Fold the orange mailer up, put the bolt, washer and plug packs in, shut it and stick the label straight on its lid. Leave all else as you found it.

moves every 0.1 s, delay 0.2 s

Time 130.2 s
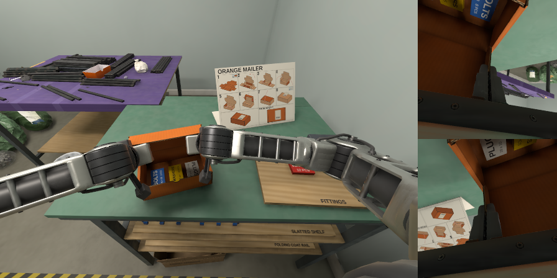C542 R494597348483568571402496481002e575570310 L444596333476568569407505462002e392561264 E485543

R499506494506498502500e481434522 L505507496506502503500e507449526
R497507493506498502500e465432519 L506508497506502503500e518445531
R496509492506497502500e448432513 L506509497506502503500e531443534
R500506497506497501500e448442505 L501507498505502503500e534450528
R501503500e469466499 L499503500e521470515
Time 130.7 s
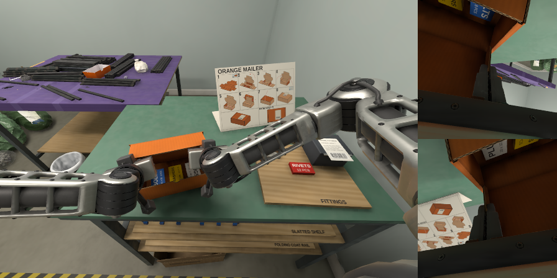C542 R495601345481556581402494481002e568539321 L445600330473556578407506463002e394542273 E485543

L499501501499502502500e507488504
hold
hold
R499500500499500500500 L500501502499500500512
hold
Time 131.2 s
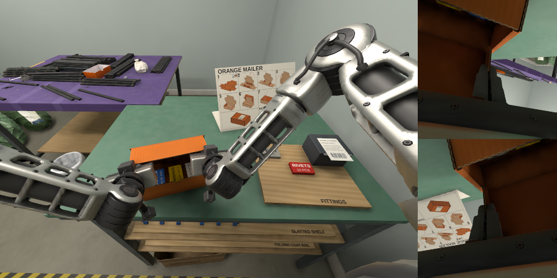C542 R496602344479551583403495478002e554524322 L445602329473551581406506465002e403529281 E485543

hold
L500500501500500501500
L501498498
L505489484
L506480471498501501511
